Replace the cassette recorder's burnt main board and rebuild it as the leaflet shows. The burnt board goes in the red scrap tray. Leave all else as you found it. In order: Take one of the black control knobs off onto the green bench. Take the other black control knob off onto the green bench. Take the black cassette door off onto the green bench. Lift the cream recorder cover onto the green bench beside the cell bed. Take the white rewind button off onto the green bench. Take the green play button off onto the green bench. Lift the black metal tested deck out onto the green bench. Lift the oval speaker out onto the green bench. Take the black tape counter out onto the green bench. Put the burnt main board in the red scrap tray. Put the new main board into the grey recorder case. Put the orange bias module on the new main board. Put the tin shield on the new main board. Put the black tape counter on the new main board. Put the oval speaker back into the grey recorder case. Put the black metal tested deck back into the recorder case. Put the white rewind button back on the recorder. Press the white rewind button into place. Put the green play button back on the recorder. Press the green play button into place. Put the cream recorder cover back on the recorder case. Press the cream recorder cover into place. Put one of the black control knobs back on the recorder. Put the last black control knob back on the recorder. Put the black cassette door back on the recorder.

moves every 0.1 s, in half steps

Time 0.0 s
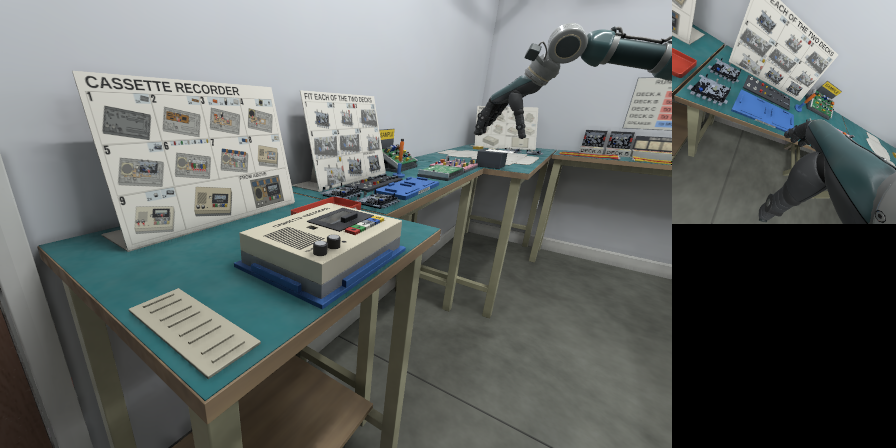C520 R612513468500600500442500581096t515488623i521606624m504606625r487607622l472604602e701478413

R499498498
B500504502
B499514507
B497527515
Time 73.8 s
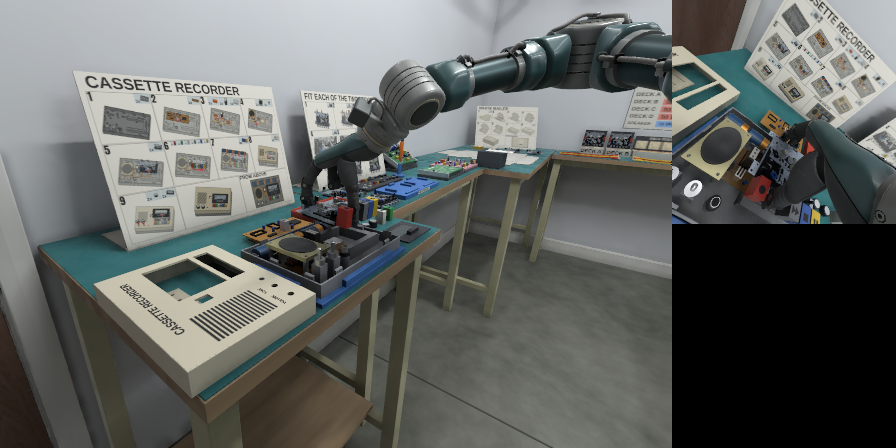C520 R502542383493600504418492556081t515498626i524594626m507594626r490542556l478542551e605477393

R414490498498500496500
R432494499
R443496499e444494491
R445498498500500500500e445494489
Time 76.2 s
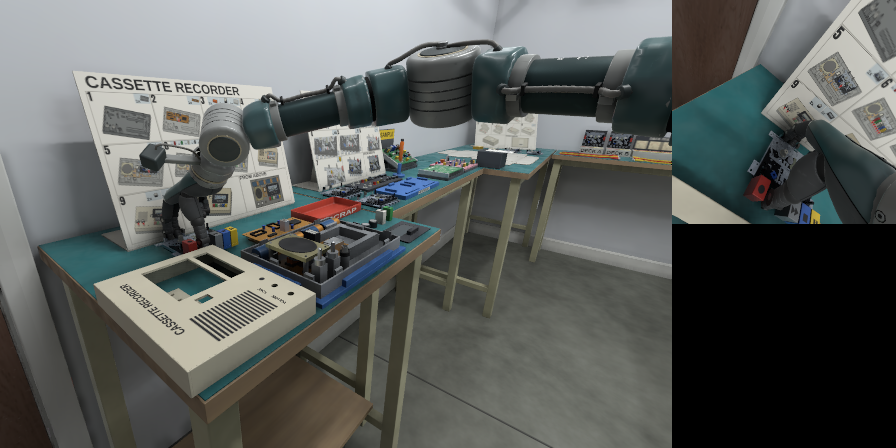C520 R440560385498600501418498557081t516498626i524594626m507593626r490543556l478542551e544492372

hold
Rt500514502i500493501m500493500
Rt499500500i500499500m500499500
Rt500499500i500501500m500501500
Rt500499500i500502500m500502500
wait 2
R501486497
R501458497
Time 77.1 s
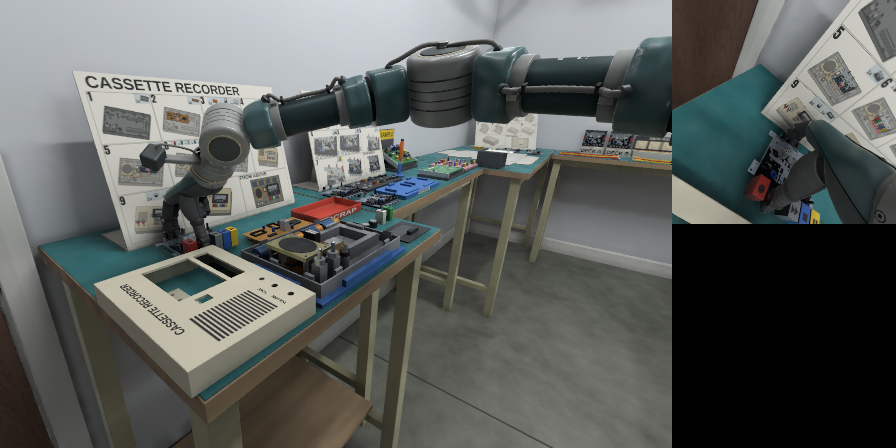C520 R441559385499600501418498557086t516495625i524597626m507596626r490543556l478542551e544491372

R501438497
R501438497t500501500
R501454497i500503500m500504500r500498503l500499503
Rt499499500r500497504
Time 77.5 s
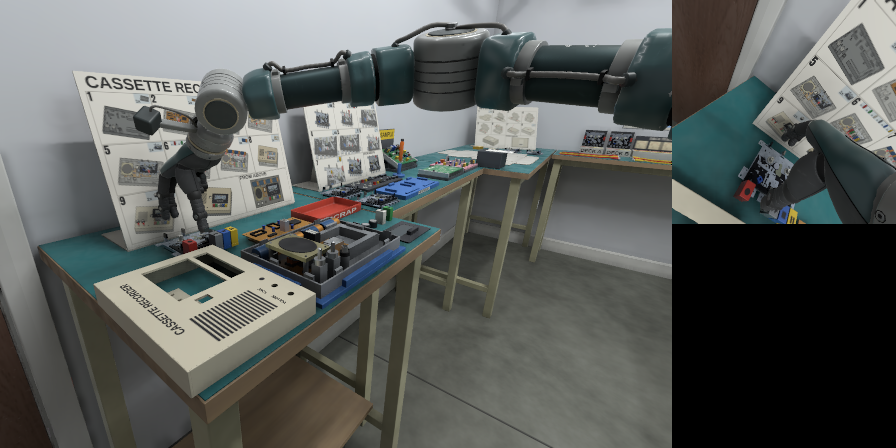C520 R441547385499600501418498557086t516497625i524598626m507597626r490543557l478541551e545486373

Rt499497499r500498506l501498506
Ri500501500r500499503l501499503
Rr500500502
R501498497m499500500
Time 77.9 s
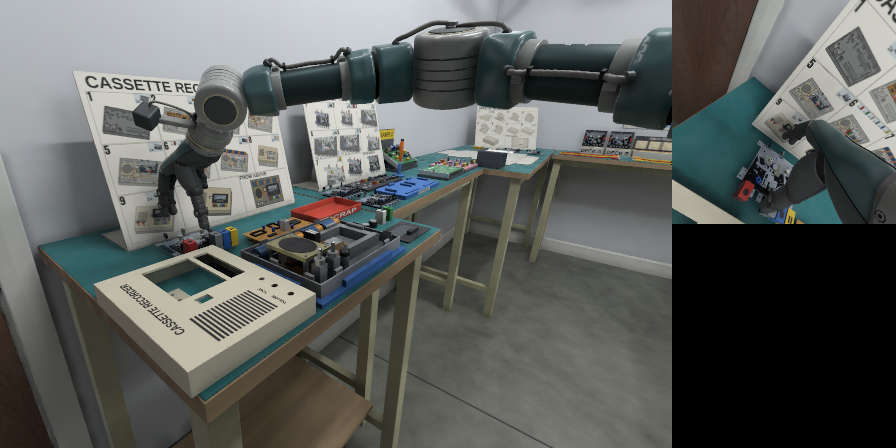C520 R441547385499600501418498557091t515494625i524600626m507600626r490540562l478540556e545486373

Rt500498499i497502499m499486499
Rt500496499i494503499m498458483r500500502l500500501
Rt500495499i493504499m499448460l500500502
Rt500495499i494503499m501464455r500500502l501499502
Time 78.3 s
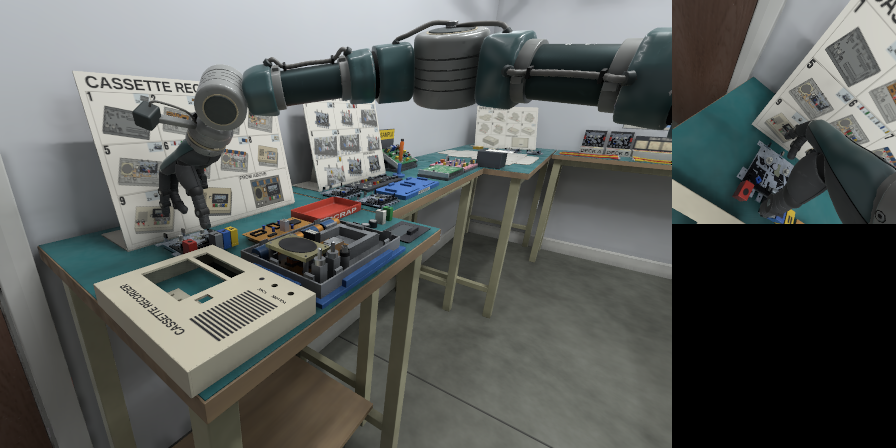C520 R441547385499600501418498557079t515491624i519603625m505568616r490540563l478540557e545486373

Rm501486468r500500502l501499503
Rr500500502l500500502
Rl500500501
hold
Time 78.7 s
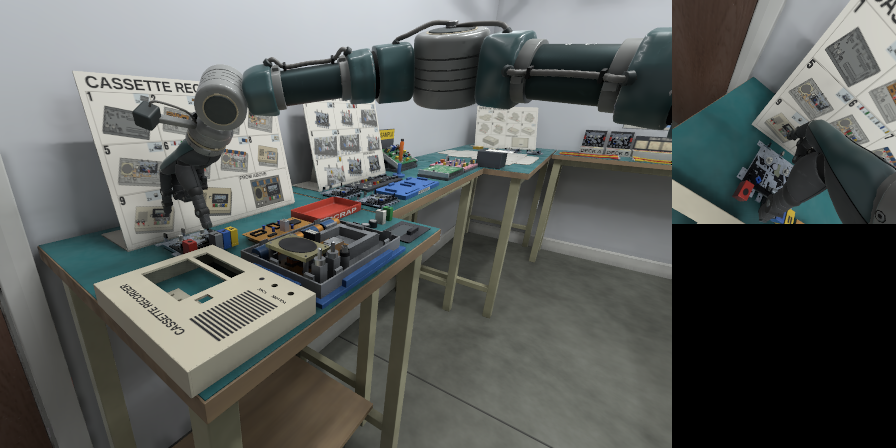C520 R441547385499600501418498557071t515488623i515605624m506543575r490540566l479539560e545486373

R508488494t500505501i500495501m500500499
R519470489500502500500e512472508
R543466479499504498500t500505501i500496501
R575480468499506498500
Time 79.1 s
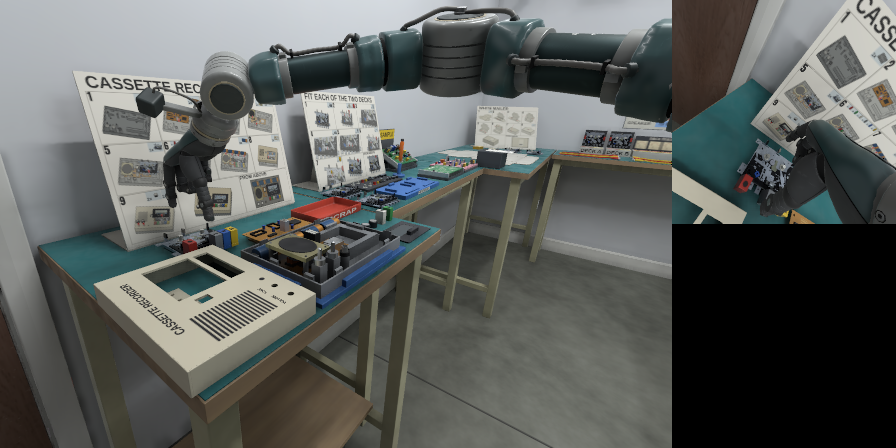C520 R445542383499600501418499558064t515493624i515600625m506543574r490540566l479539560e549480375

R597494458499506498500
R606498457499508498500e573468538
R607500454499508498500e568472532
R604500453499508498500e566476526
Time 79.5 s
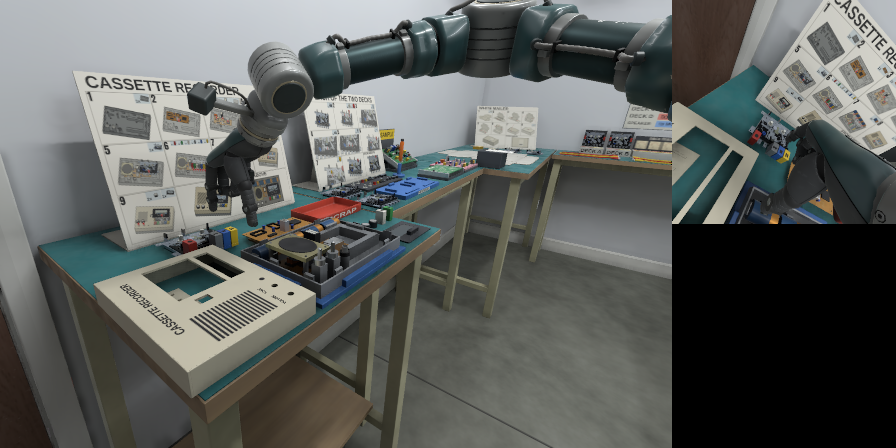C520 R466542374499600501422499562063t515494624i515600625m506543574r490540566l479539560e565473384

R603500456499508498500e562482523
R601502457498508496500e558484519
R588502462498506496500
R566504472501504497500
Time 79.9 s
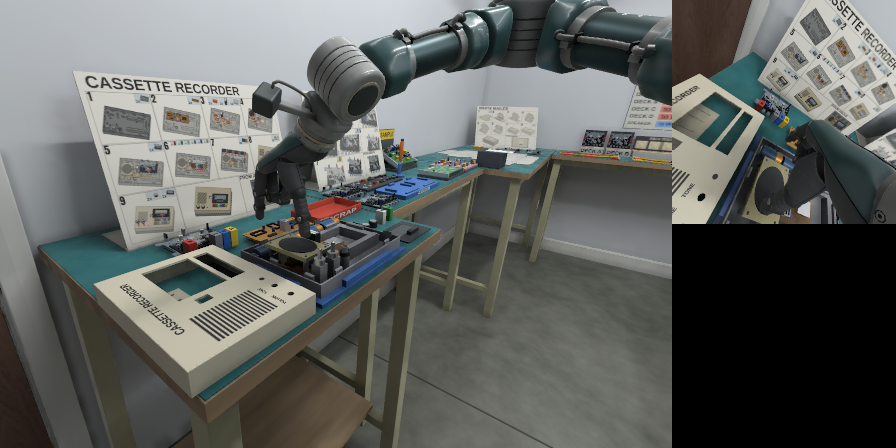C520 R485542366499600500425499566063t515494624i515600625m506543574r490540566l479539560e577470388

R540506481
R516504491499502498500
hold
R499500498499500498500
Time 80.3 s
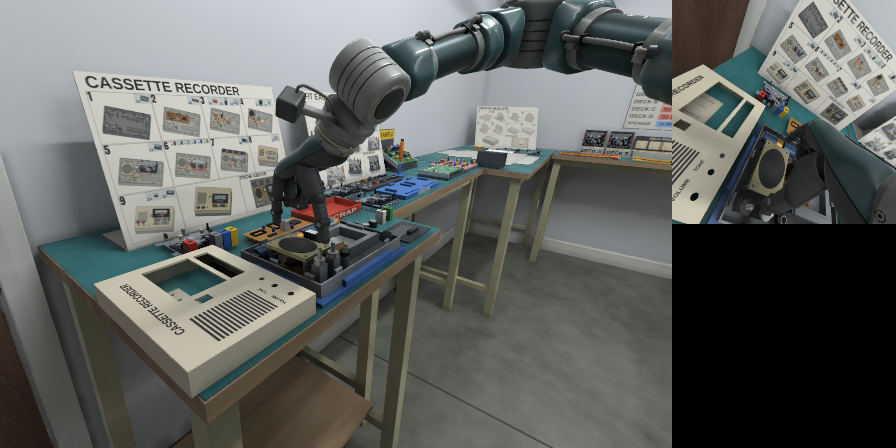C520 R492543364500600500426500568063t515494624i515600625m506543574r490540566l479539560e580470389

hold
hold
R499514498
R497530499
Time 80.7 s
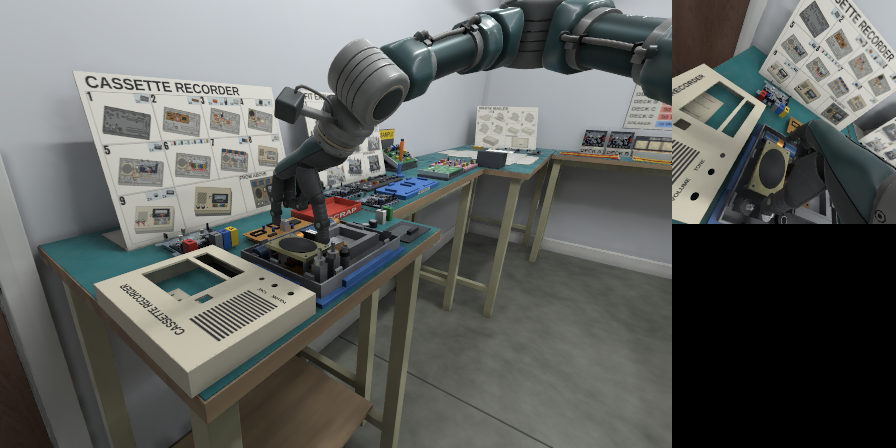C520 R492544364500600500426500567063t515494624i515600625m506543574r490540566l479539560e579471389

R497536499
R499530498
R501516497
hold
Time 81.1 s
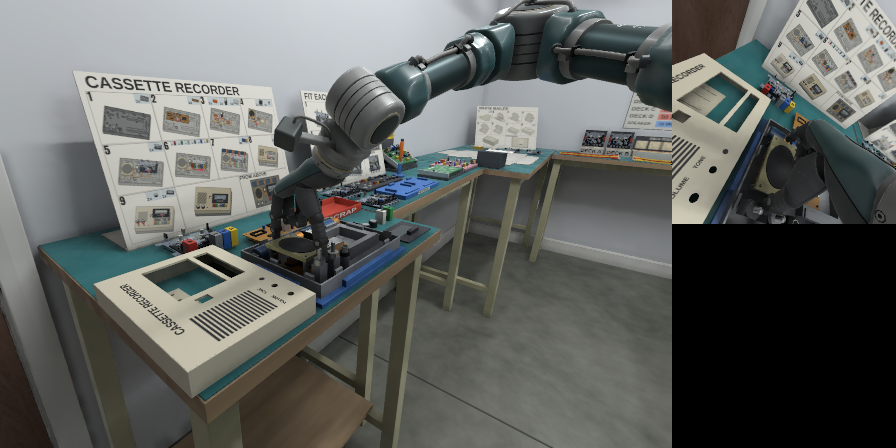C520 R492550364500600500426500567063t515494624i515600625m506543574r490540566l479539560e578474389

hold
Rt500503500i500497500
Rt500505500i500495500
Rt500505500i500495500
Rt500505500i500495500
Rt500501500i500499500
Rt500507501i500494501m500500499r500500499l500500499
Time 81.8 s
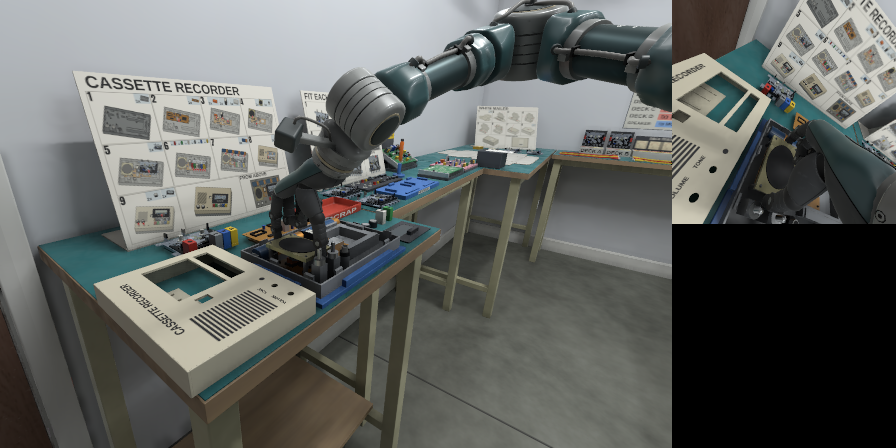C520 R492550364500600500426500567056t515498624i515595625m506543574r490540566l479539559e578474389

Rt501512501i501488501m500500497r500500497l501500497
Rt501516501i501484501
Rm500500497r500500497l501501497
Rt500516501i500484501m500500497r500500497l501500497
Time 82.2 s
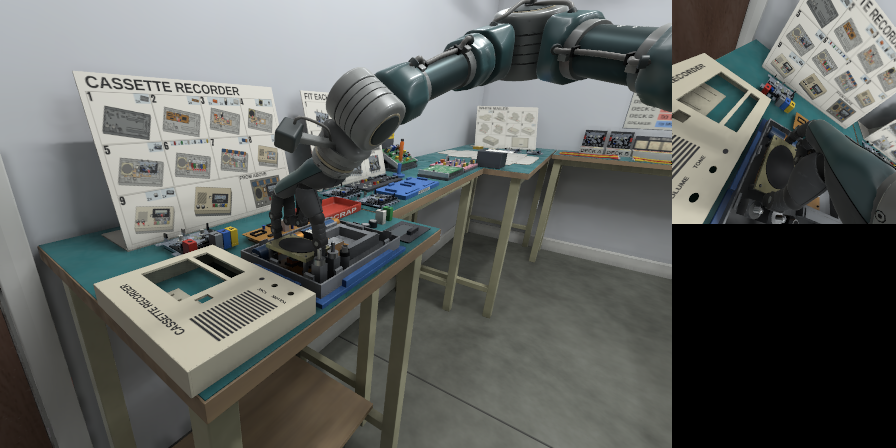C520 R492550364500600500426500567054t515500624i515594625m506543571r490540562l479539556e578474389

Rm501500497l500500498
Rm501500497r500500497l500500498
hold
Rt501516500m500500497r500501497l500501498
R499496498
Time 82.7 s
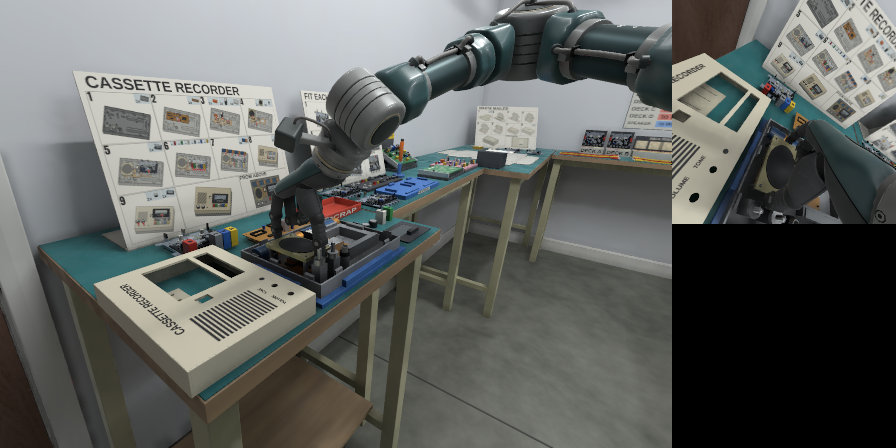C520 R492550364500600500426500567053t515500625i515594625m507543567r490540559l479540553e578474389

R499490498i501483501m500500497r500501498l500501498
R500484496e504488498
R500478496e503484497
R497462497m500501499r500501499l500501499e504476494
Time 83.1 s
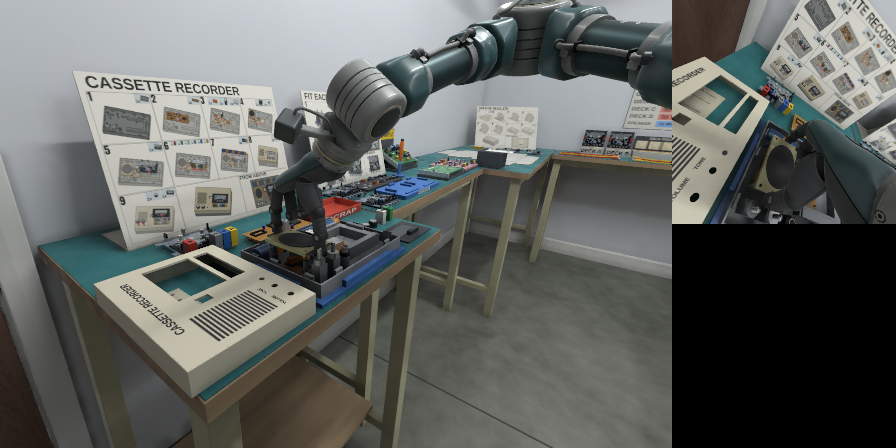C520 R492547364500600500426500567053t515500624i515594625m507543564r490541557l478541551e578472389

R486450497
R451460497
R413482496m500501499r499501499
R389496495
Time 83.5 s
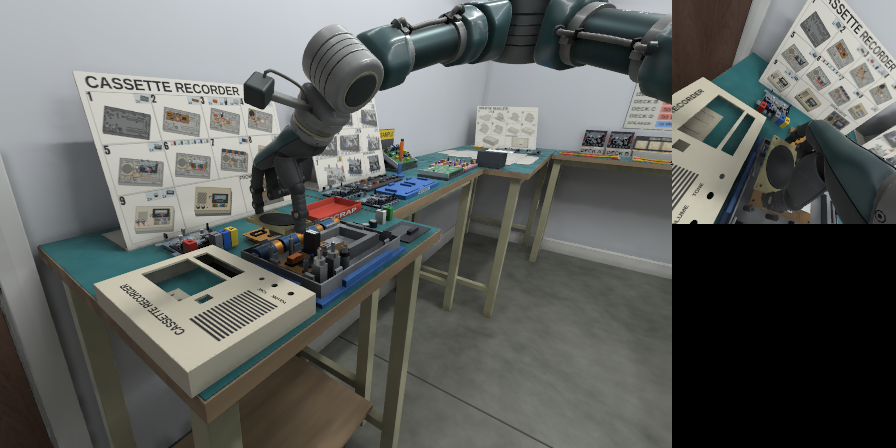C520 R482540364500600500426500567054t515500624i515594625m507545563r490542556l478542551e572469385

R387498496e414512461
R387498496e416516456
R387498496e413526450
R387500496e415530443
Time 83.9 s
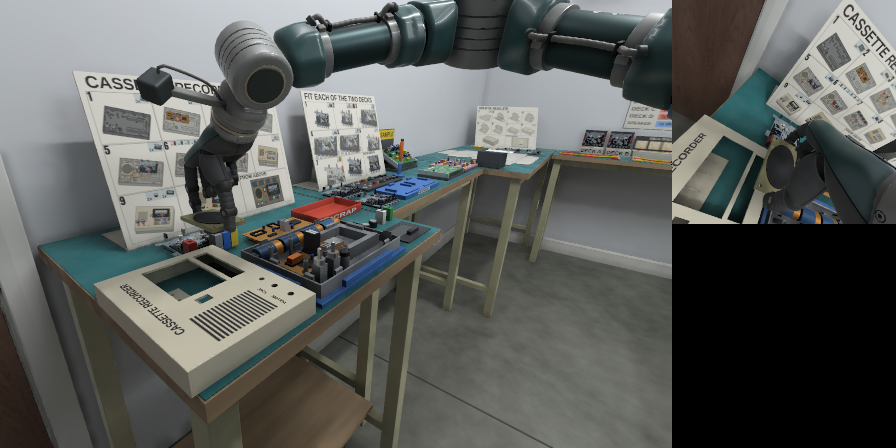C520 R457540363501600500426501567054t515500624i515594625m507545562r490543556l478542550e553473376

R385500497e415534434
R387500496
R392504496e419562417
R417530499e436578427
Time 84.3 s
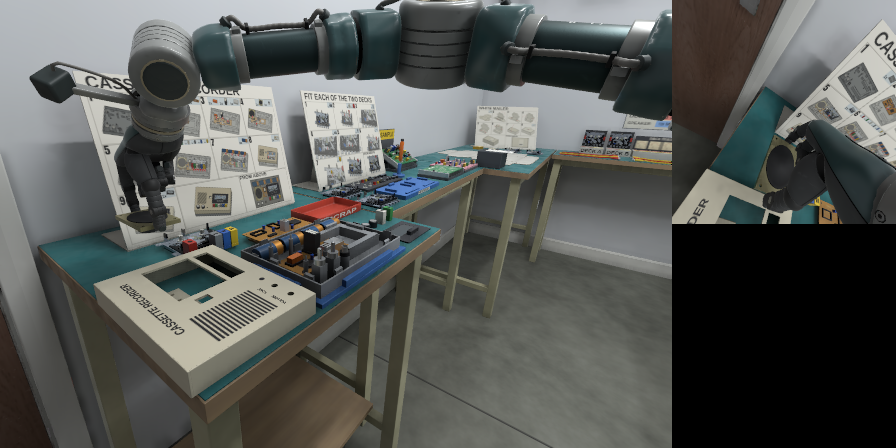C520 R433540363501600500426501567054t515500624i515594625m507545562r490543556l478542550e534482361

R445560500e455586441
R474572500
R494566501
R503550501e503552497
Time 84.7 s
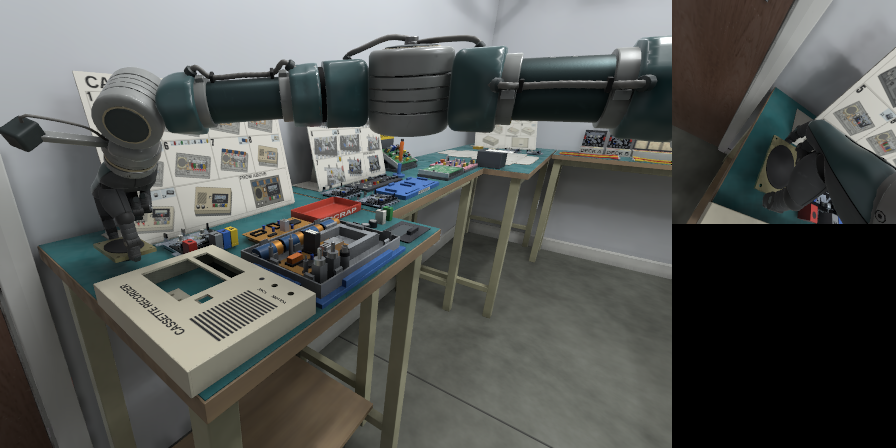C520 R426553363501600500426501567054t515500624i515594625m507545562r490543556l478542550e528496352

R503534501
R502520499
hold
hold
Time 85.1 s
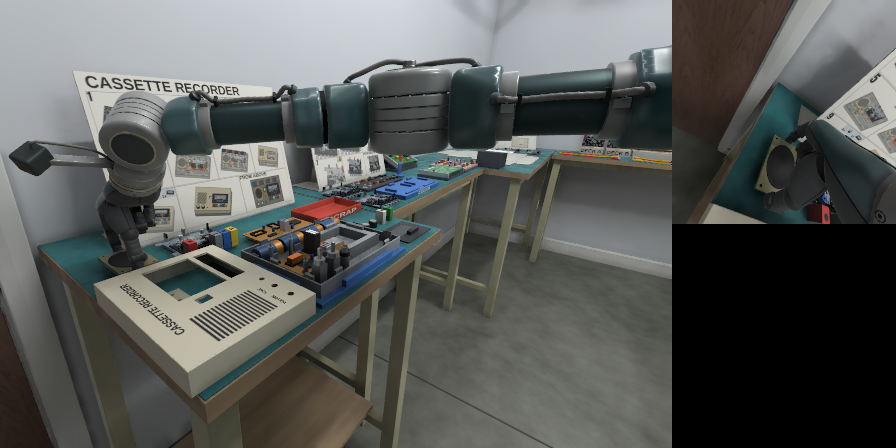C520 R426557363500600500426500567054t515500624i515594625m507545562r490543556l478542550e528501352

hold
Rt500509501i500491501
Rt500501500i500499500
Rt500499500i500501500
Rt500499500i500501500
Rt500498500i500502500
Rt500498500i500502500
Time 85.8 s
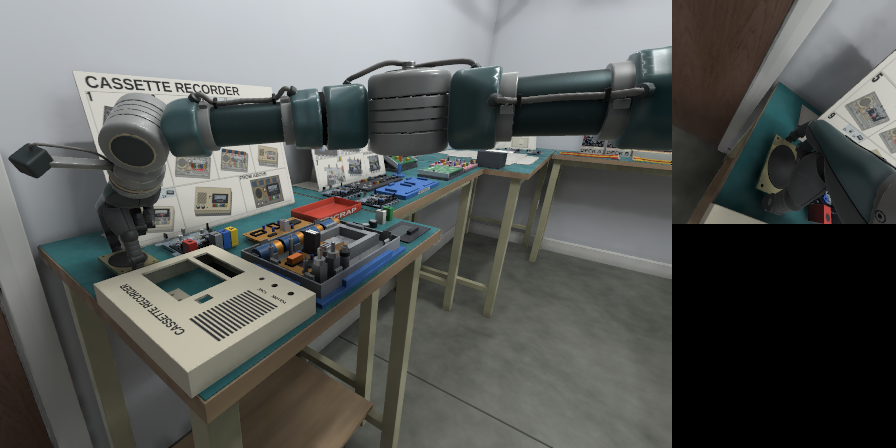C520 R426558363500600500426500567058t515498624i515597625m507545562r490543556l478542550e528501352

Rt500497500i500503500
Rt500497500i500501500m500499505r500498503l500499501
Rm500499506r500498506l501498505
Rm500500506r500499504l501499504
R502486499t500501500m499500506r500501505l501499506
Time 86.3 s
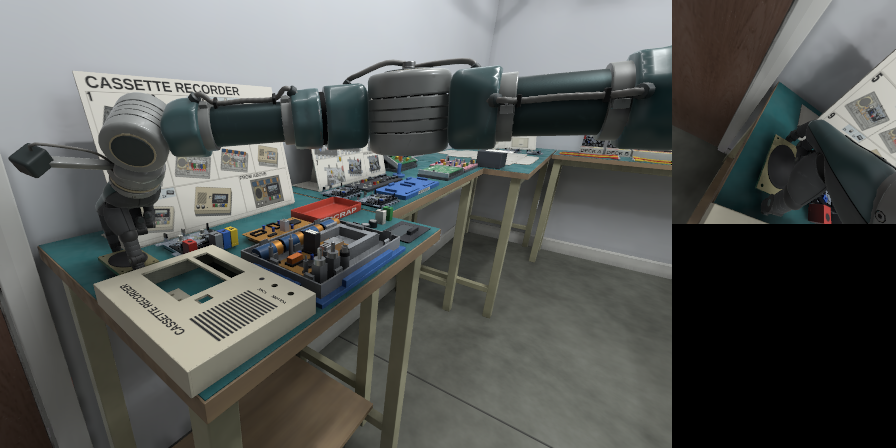C520 R426558363500600500426500567062t514494624i515599625m507544569r490541561l478540555e528501352

R502462499m499500505r500500505
R513436501500498500500t500506500i500494500m500499505r500499505l500499504
R537422504t500511500i500488500
R564432512500498500500t500513500i500487500m500500501
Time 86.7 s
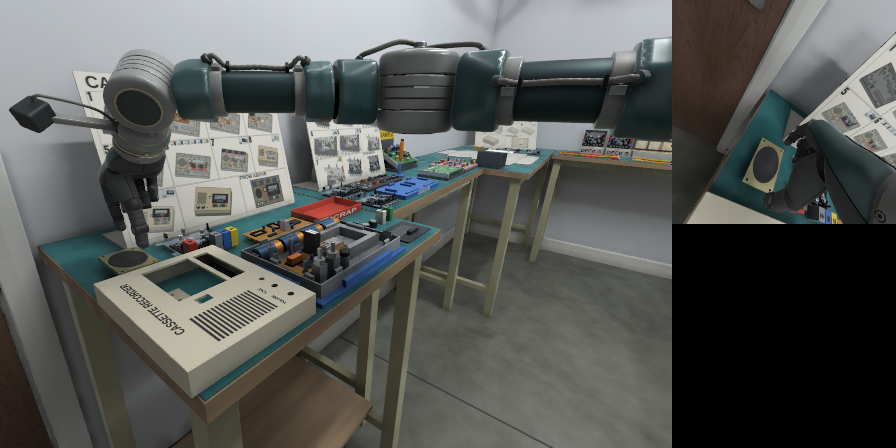C520 R430545364500600500425500567048t515503624i515589625m506543574r490540566l478539559e531495358

R591464515500496500500t500513500i500487500e574468592
R608490519t500513500i500487500
R615498520499496498500t500512500i500488500
R613498519t500510500i500495500
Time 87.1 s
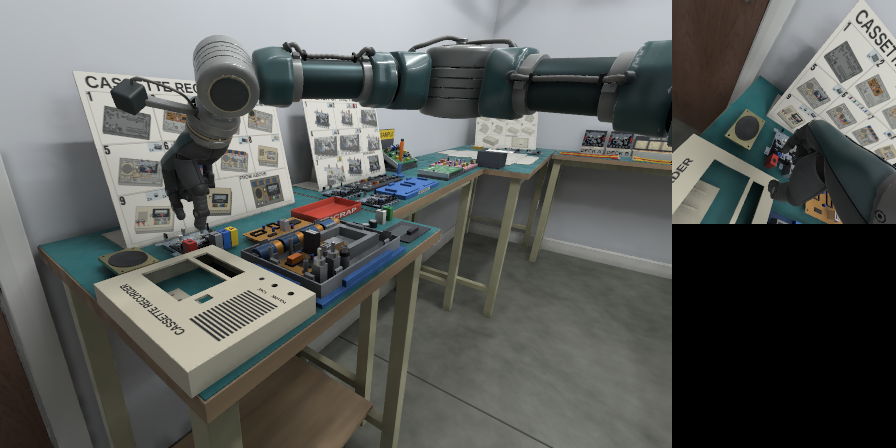C520 R453542368499600501424499565026t515518624i515574625m506544574r490540566l478539559e550490377

R613502519499496498500t500502500i500496500
R612502517499496498500t500502500e601500557
R615502518499496498500t501500500e601498548
R612502517499496498500t501506499i501493499m500500498r500500498l501500499e604496540
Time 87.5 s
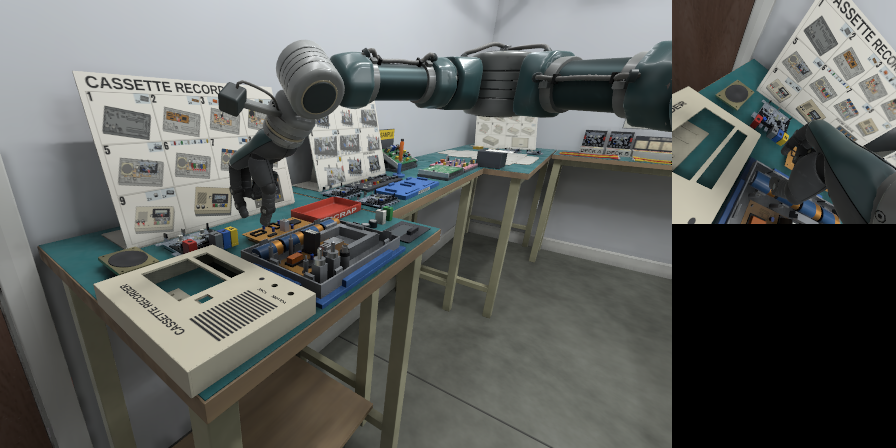C520 R477542373499600501422499562022t515521624i515572625m506544574r490540566l478539559e571490389

R610504518499496498500t501500500i500499500m500500501r501500500l501500500e605498531
R598502515499496498500t500505499i500495499m500500499r500500499e595502522
R576500511t500499501i500502501m500500501r500500501
R548502505499498498500
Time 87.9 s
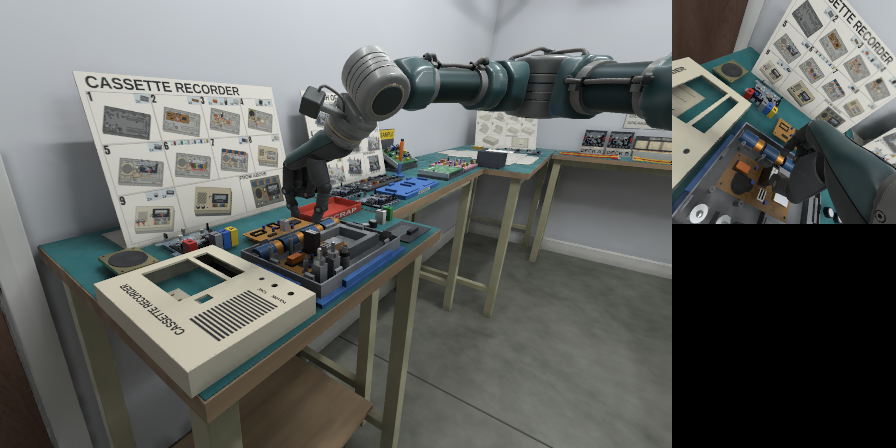C520 R495542376499600500421499561018t515524624i515570625m506543573r490540566l479539559e591490394

R520502502
Rt500499500
hold
R501500497
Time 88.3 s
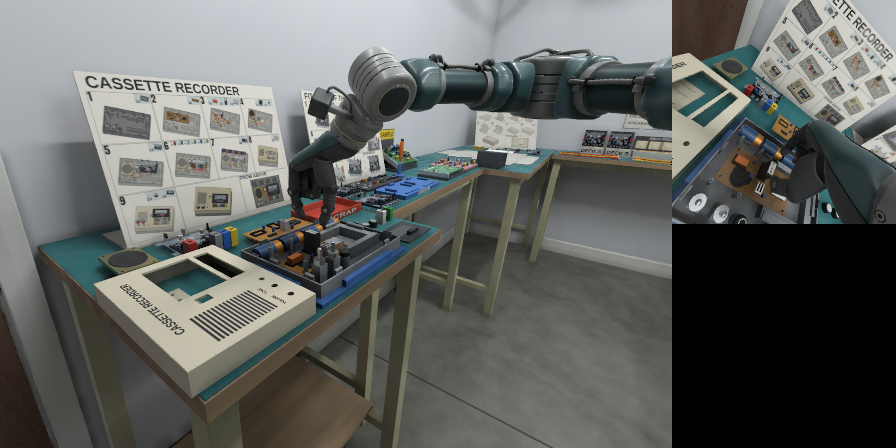C520 R497542376500600500420500560020t515522625i516571626m506543574r490540566l479539559e594490395

R501508497
R501524497
R500534496
R500534496
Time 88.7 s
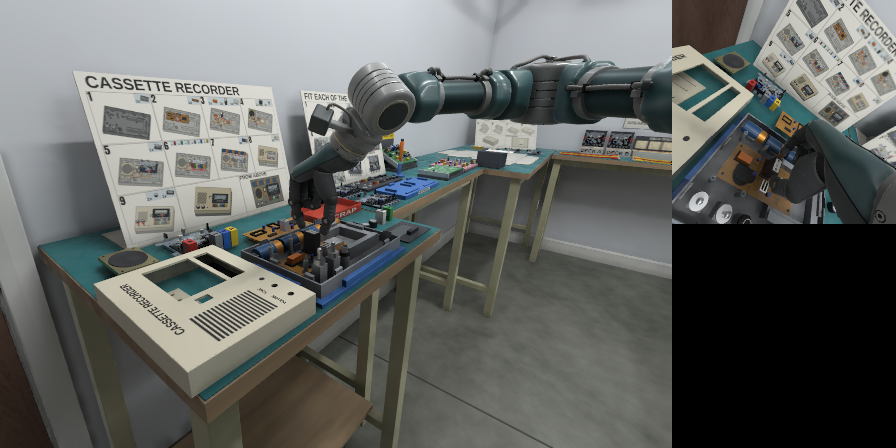C520 R497547376500600500420500560020t515522625i516571626m506543574r490540566l479539559e594492395

R501524497
R501512497
R499502498
hold
Rt500506500i500494500
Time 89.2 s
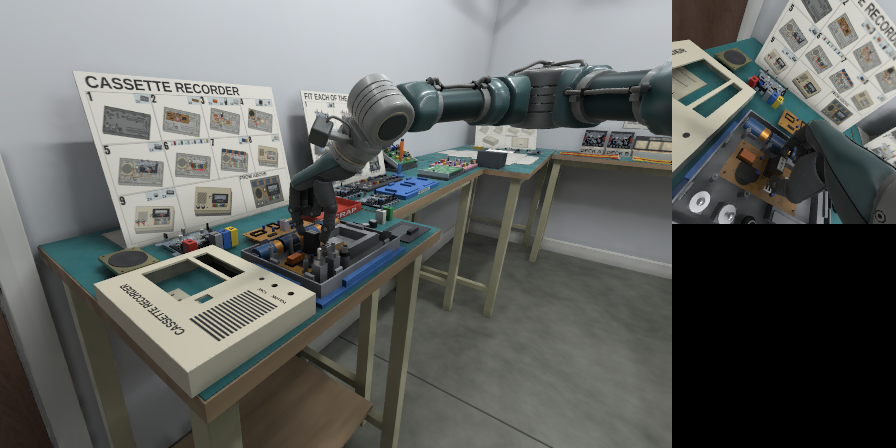C520 R497550376500600500420500560020t515522625i516571626m506543574r490540566l479539559e593494395

hold
Rt500505500i500493500
Rt500505500i500493500
Rt500502499i500495498
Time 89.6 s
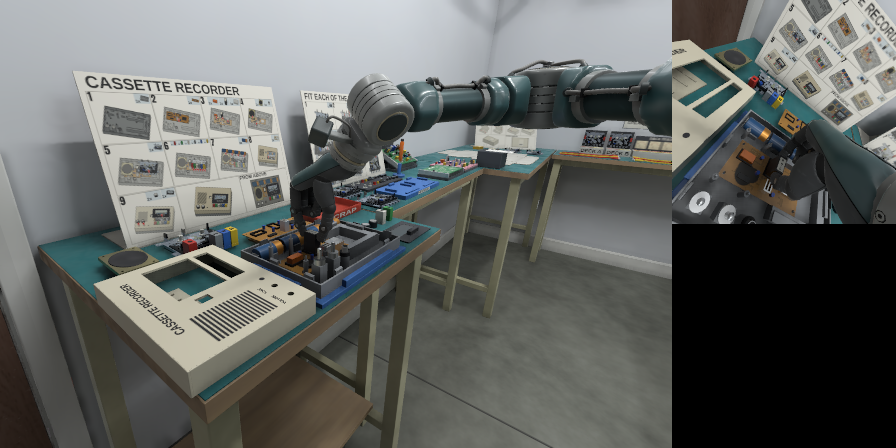C520 R497550376500600500420500560013t515527625i516566626m506543574r490540566l479539559e593494395

Rt500507498i500492497m500500499r500500498l500500499
Rt501512497i502489496m500500497r500500497l500500497
Rt501513497r500500497l501500497
Ri502489497m500500497r500500497
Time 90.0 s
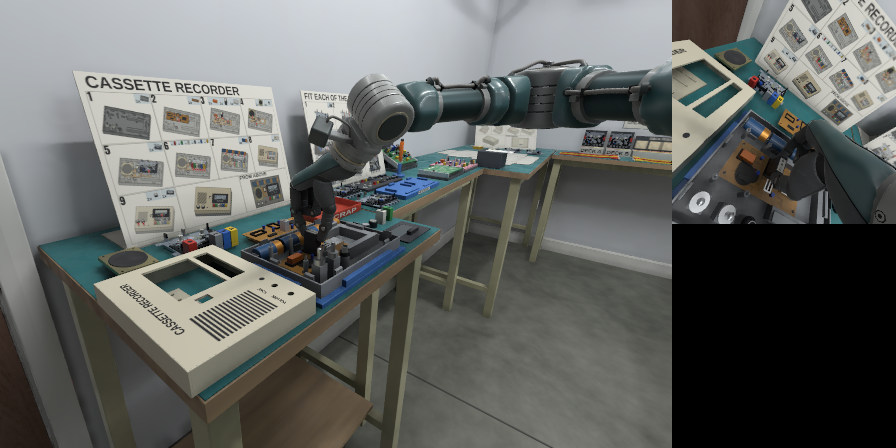C520 R497550376500600500420500560011t515527624i516564625m506544572r490540563l479539557e593494395

Rm500500497r500500497l501501497
Rm500500497r500500497
hold
Rm500500497r500501497l500500498
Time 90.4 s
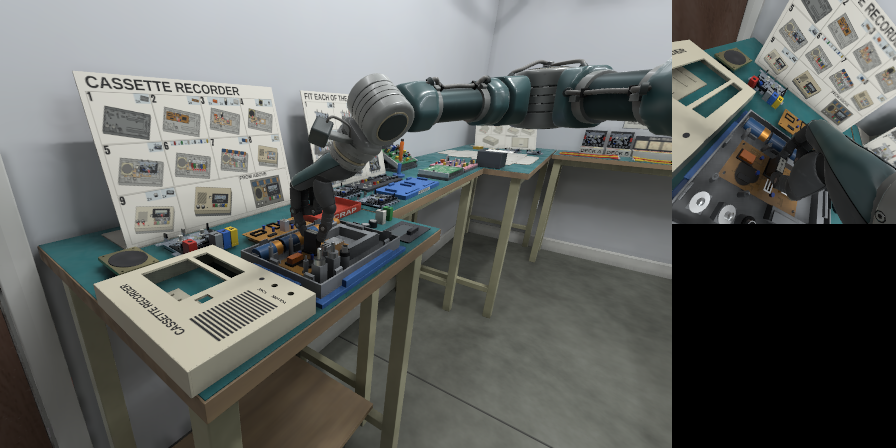C520 R497550376500600500420500560011t515528624i516564625m506544568r490540560l479540554e593494395

R501498497
R501494497m500500497r500501498l500501498
R499488498
R498482496m500501497r499501499l500501499
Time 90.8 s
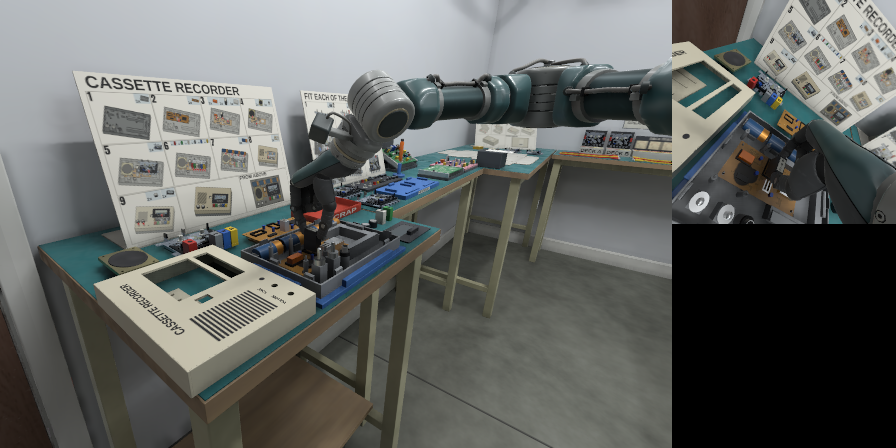C520 R497548376500600500420500560011t515528624i516564625m506544565r490541557l479541552e594494395

R501474497
R502458499e506474499
R507452517r500501499l500501499e515474500
R518460547e540484502
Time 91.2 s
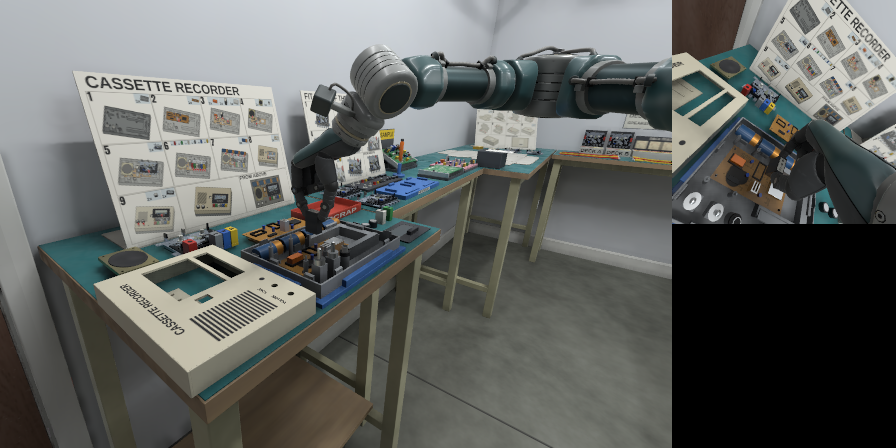C520 R498540379500600500420500560012t515528624i516564625m506545563r490542556l478542551e595489395

R530476574
R537492591
R537496595
R539500596
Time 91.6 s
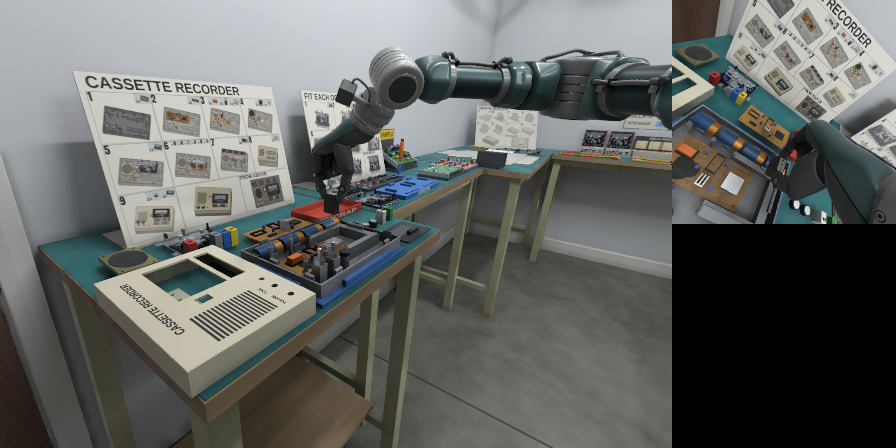C520 R505538399500600500420500560012t515528624i516564625m506545563r490542556l478542551e607490395

R539498596e550500496
R537500597
R532512584
R524538561
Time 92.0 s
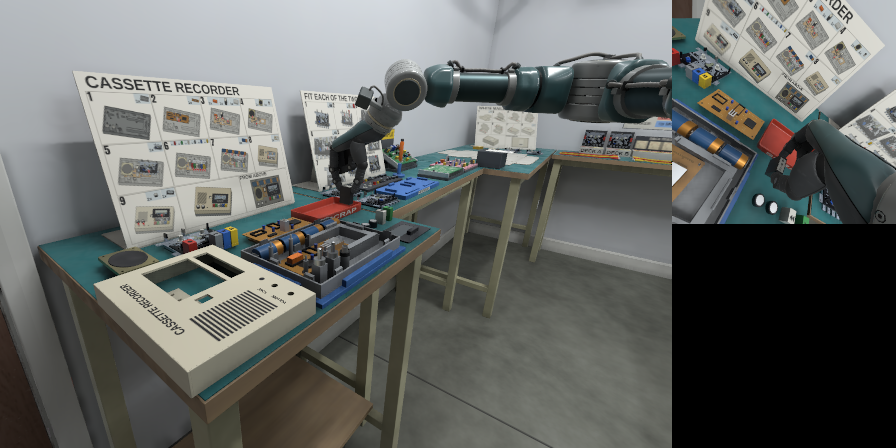C520 R513541418500600500420500560012t515528624i516564625m506545563r490542556l478542551e615491394

R515556535
R508558514
R503548501
R498536496
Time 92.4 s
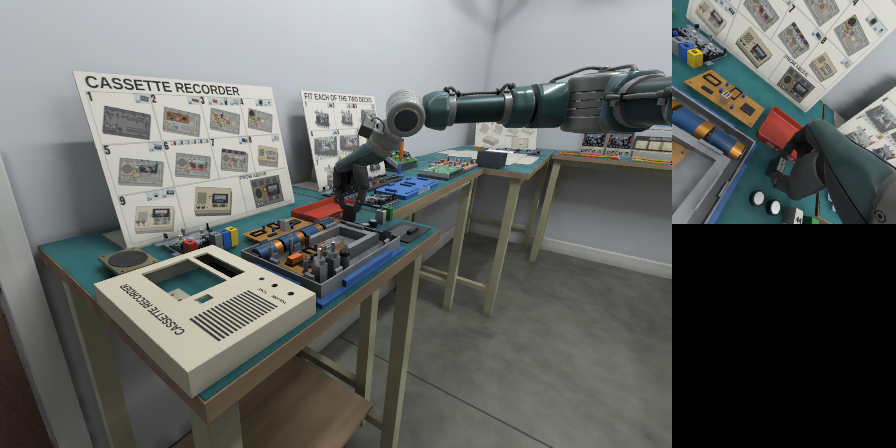C520 R514552421500600500420500560012t515528624i516564625m506545563r490542556l478542551e617495394

R498522496
hold
R501500497
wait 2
Rt501507498i501494498
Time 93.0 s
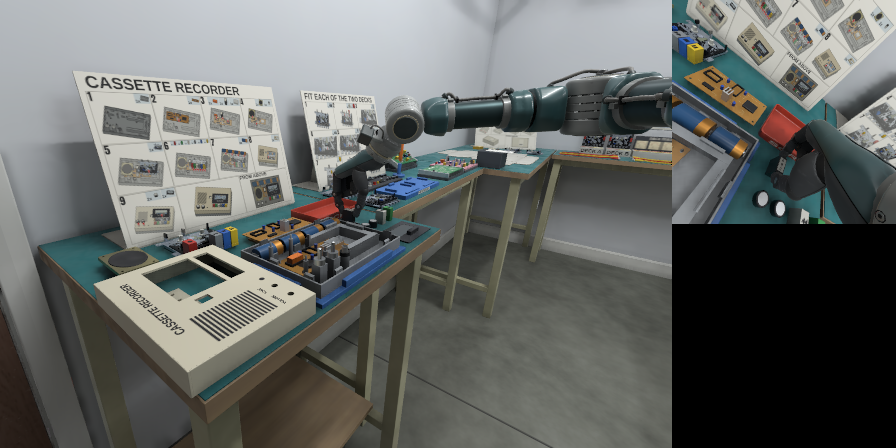C520 R514554421500600500420500560011t515528624i516564625m506545563r490542556l478542551e616496394

Rt500501500i500499500
Rt500499500i500501500
Rt500498500i500501500
Rt500498500i500501500
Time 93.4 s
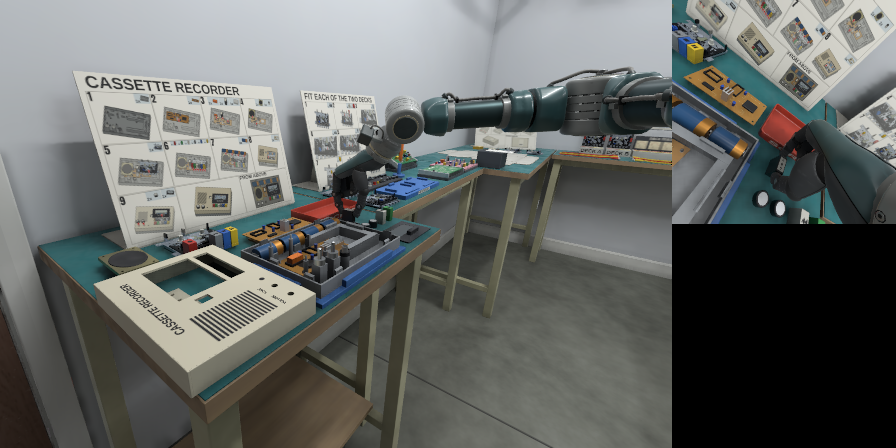C520 R514554421500600500420500560014t515527624i516566626m506545563r490542556l478542551e616496394

Rt500497500i500502500
Rt500496500i500505500m500499504r500499502l500499501
Rt500497500m500499506r500498506l501498505
Rm500500506l500499504
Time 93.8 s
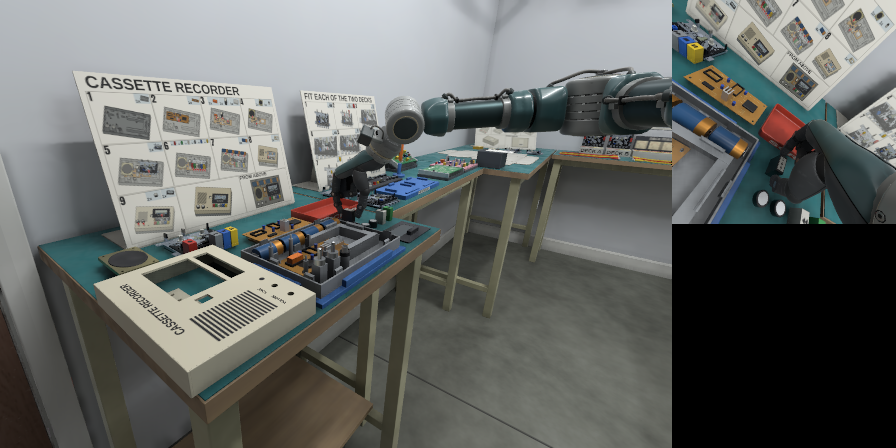C520 R514554421500600500420500560019t515523624i516570626m506544566r490541559l478541552e616496394

Ri499501500m500500506l501498504
R501486497m500500505r500500502l501498503
R500462496m500500502r500500502l501499503
R495446478t500505500i500494500m500500502r500500504l500500503e502480499
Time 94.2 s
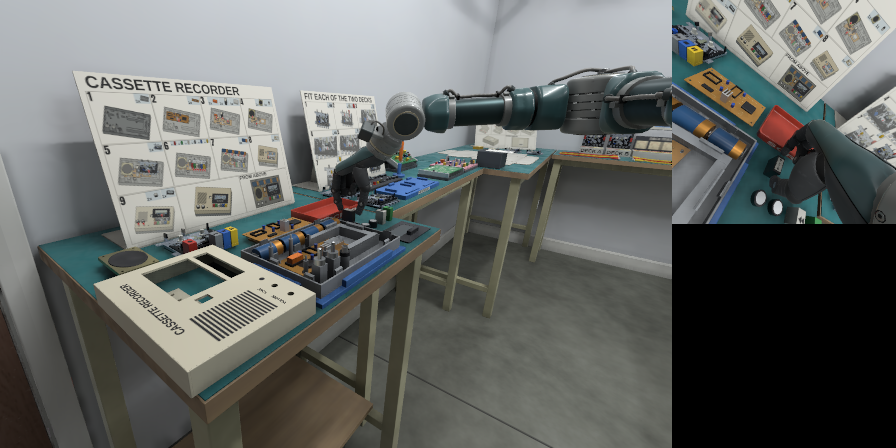C520 R514552421500600500420500560020t515522624i515571626m506544572r490540563l479539557e617495394

R487448445e496476500
R480464413t500505500i500494500
R476484395t500501500
R476496388t501506499i501493498m500500499r500500499l500500499
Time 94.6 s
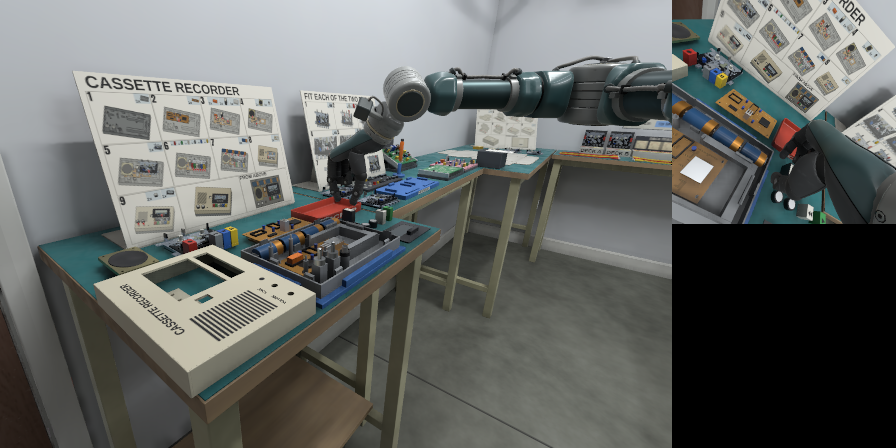C520 R511543406500600500420500561012t515527624i515565626m507544574r490540566l479539559e614492394

R475500387t500499500i500499500m500500501r500501500l501500500
R476500388t500501500r500501500
R477500390r500500501l500500501e447494503
R480502404e448490501
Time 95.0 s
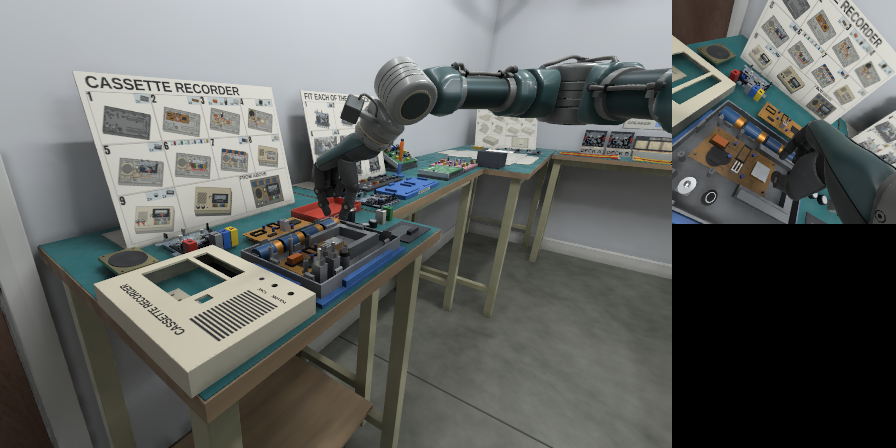C520 R505543382500600500420500561010t515529624i515564626m507543574r490541566l479539559e605492395

R485506426
R491508454
R496502480
hold
